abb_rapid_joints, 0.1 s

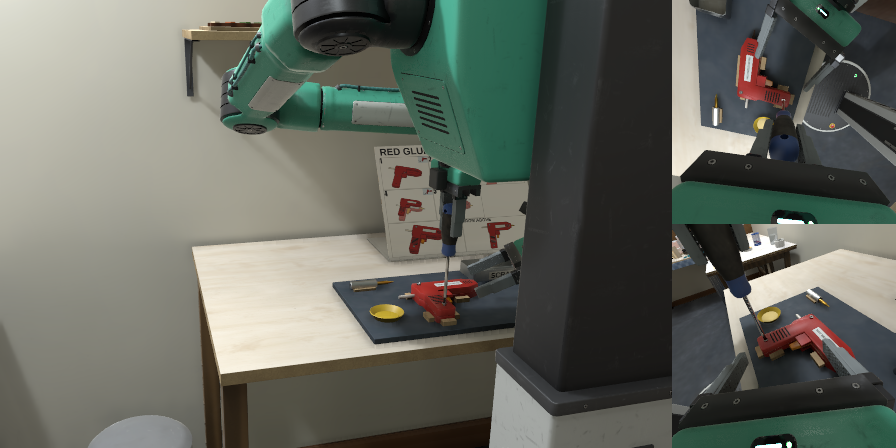R joints -13 -9 18 105 58 -89 89, 411 -141 85, 30 83 -47, 94 -34 0, 110. L joints 67 10 -97 108 65 -88 14, 394 -66 203, 1 1 -100, -100 -6 -1, 33. Torso joints 818. Base. Camera -686 461 562, 92 -26 -29, -27 -96 1
T_ROB_R: MoveAbsJ [-13.3,-9.1,17.8,104.7,57.8,-89.3,89.3], vmax, fine, tool0;
T_ROB_R: g_MoveTo 110.0;
T_ROB_L: MoveAbsJ [67.1,9.8,-97.0,107.7,64.6,-87.7,13.6], vmax, fine, tool0;
T_ROB_L: g_MoveTo 32.6;
Set_torso [817.9];
Set_base [0.0,0.0,0.0];

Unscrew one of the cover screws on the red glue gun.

T_ROB_R: MoveAbsJ [-13.3,-9.1,17.8,104.8,57.8,-89.4,89.4], vmax, fine, tool0;
T_ROB_L: MoveAbsJ [63.1,10.6,-93.5,107.6,62.1,-90.1,39.4], vmax, fine, tool0;
T_ROB_L: g_MoveTo 0.3;
Set_torso [817.0];
Set_base [0.0,0.2,0.0];
